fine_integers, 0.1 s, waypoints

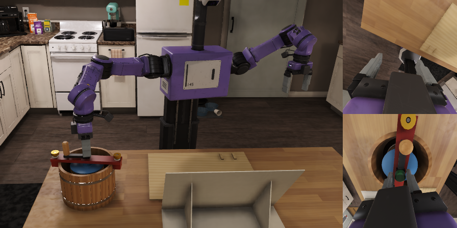R 498 -588 1073, 1 -1 -100, -100 7 -1, 35. L 478 325 1216, 0 0 -100, 0 -100 0, 94. Base. Camera 1561 -667 1695, -85 32 -41, 34 94 3
49765,-58779,107274,21462,-22925,155,3501,47769,32455,121645,31404,-23,46,9400,0,0,0

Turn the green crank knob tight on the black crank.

49813,-58772,107287,25190,-18833,115,3501,47780,32400,121652,31414,7,8,9400,47,1,-8
